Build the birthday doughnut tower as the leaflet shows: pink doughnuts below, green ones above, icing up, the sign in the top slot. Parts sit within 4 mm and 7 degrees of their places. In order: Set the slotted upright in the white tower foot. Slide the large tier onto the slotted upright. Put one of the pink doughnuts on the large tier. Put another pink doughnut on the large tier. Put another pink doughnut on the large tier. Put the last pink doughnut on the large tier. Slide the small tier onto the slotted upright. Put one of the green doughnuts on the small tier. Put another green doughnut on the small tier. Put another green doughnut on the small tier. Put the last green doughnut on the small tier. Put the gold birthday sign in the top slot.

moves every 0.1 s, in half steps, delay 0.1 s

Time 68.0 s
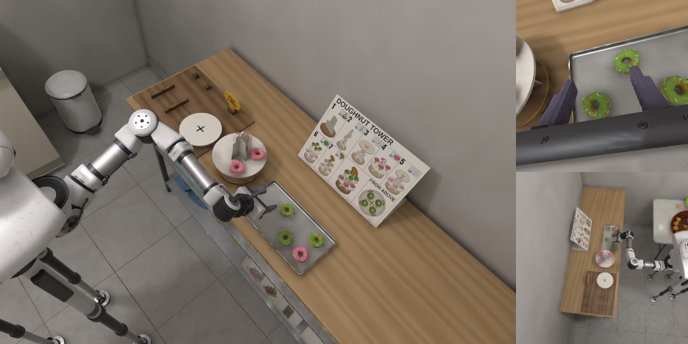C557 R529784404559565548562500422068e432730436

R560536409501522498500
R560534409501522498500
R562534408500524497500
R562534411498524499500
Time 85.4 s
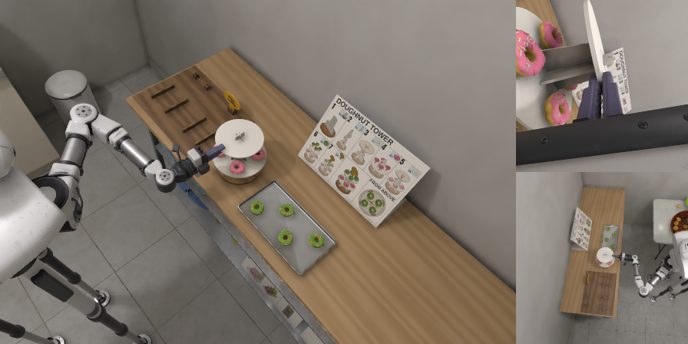C557 R485764451578499562499400500005e366752465

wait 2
R502498501
hold
R502498501
hold
R500500500
R500504500
R500508500
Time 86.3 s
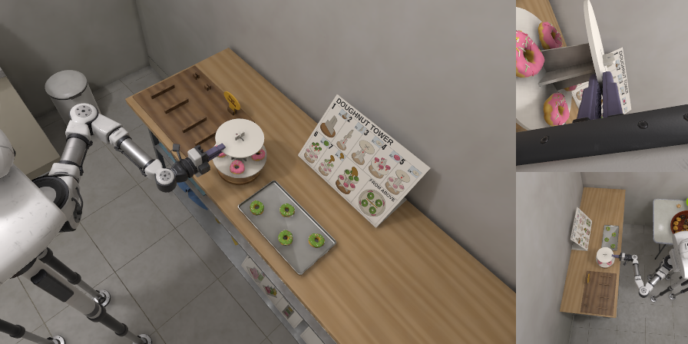C557 R486764451578499562499400500005e366752465

hold
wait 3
R500500500500500500514
hold
hold
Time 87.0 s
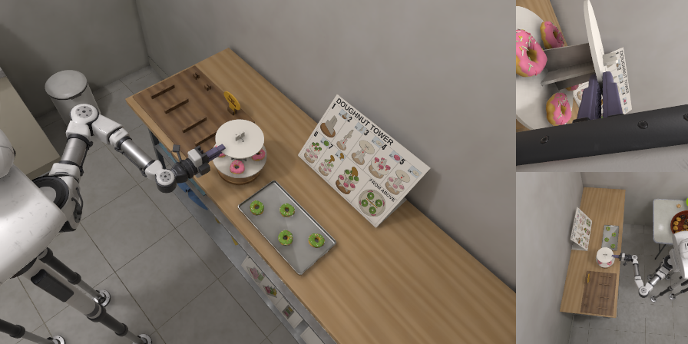C557 R486765451578499562499400500005e367752465

hold
hold
hold
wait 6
R483500486
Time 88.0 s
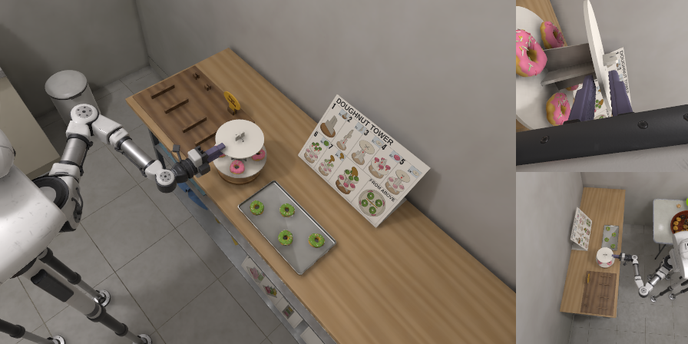C557 R486765451578499562499400500019e367752465

R467500471
R461502456505506504500e482488500
R471504445512514510500
R499504446521524516500
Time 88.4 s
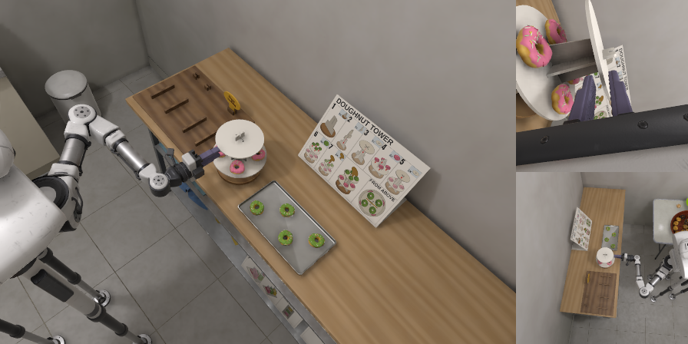C557 R479765444580500560502400497019e363750465

R528508450527532521540
R542510452533536523540
R546512450533538523540e517428493
R546514450533538523540
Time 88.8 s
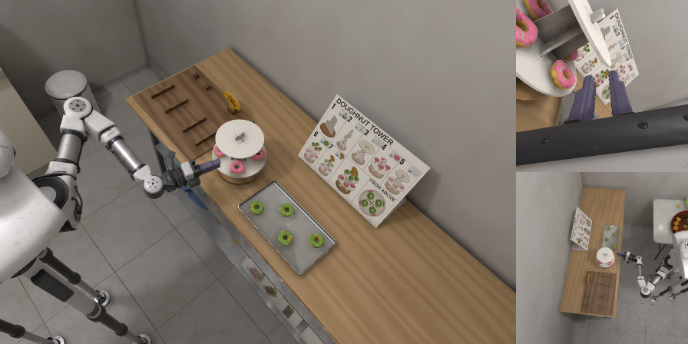C557 R485767433592502540513404474019e365738464

R546514450534538522540
R545516452535538520531
R545518452537538519500e532456488
R546518453537538519500e532472491
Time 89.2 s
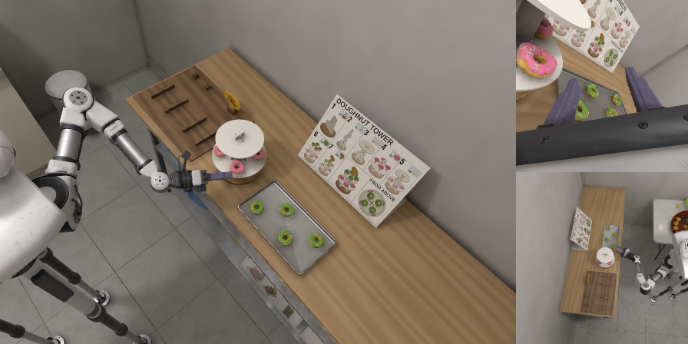C557 R495770423598510515516417447068e372726462

R548520451537538516500e543468487
R546520453535538515500e554454478
R546522453538540514500e556452475
R548524454538540514500e558464476
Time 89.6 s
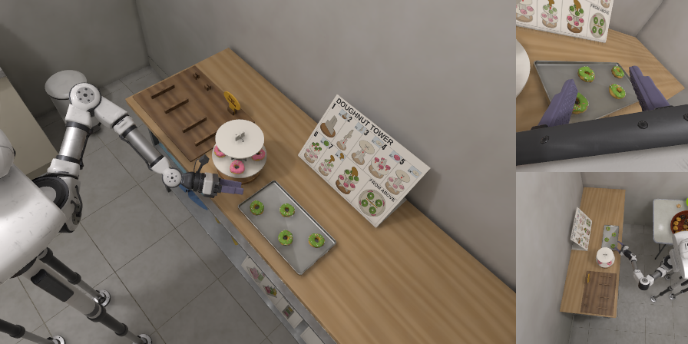C557 R506774412597521491507437423068e382718458

R549528455538538512500e559474477
R551530454536538510500
R552530455536540510500
R554532457539540510500
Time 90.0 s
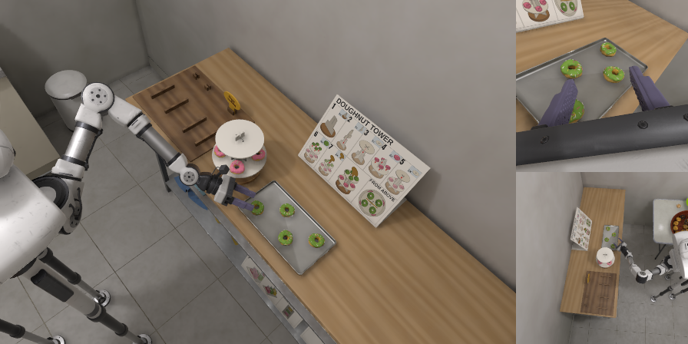C557 R516780402590534472486460409068e396715453

R557536456539538510500
R561540455538538512500
R565542456538538512500
R565544459535534512500
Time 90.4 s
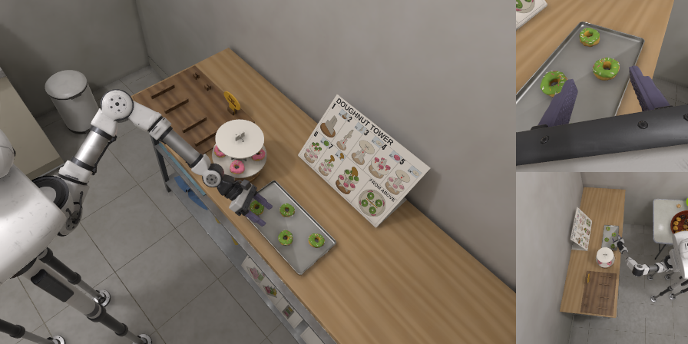C557 R529788392576551459461485409068e414716445

R560542462529528512500
R545532470522520508500
R529520482516512506500
R514508493
